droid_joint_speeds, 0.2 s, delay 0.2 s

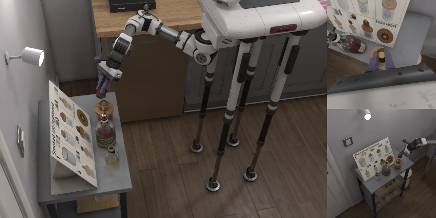R joints 43 103 -72 105 -95 75 39, 805 151 198, 52 27 -81, 46 -89 0, 17. Torso joints 561. Base. Camera 941 1514 1488, -21 -66 -72, -96 27 4

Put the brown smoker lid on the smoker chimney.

[0.00, -0.01, -0.02, 0.05, -0.03, -0.01, 0.05, 0.88, 0.000, 0.000, 0.000, 0.00]
